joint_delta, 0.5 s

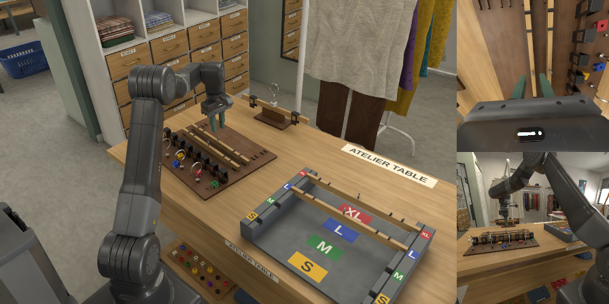R joints -28 49 51 0 80 -53, 655 241 102, 0 0 -100, -99 16 0, 28. Torso joints 343. Base. Camera -177 -564 834, 59 54 -59, 65 -76 -5

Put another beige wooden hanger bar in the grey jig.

R497507499500494504500
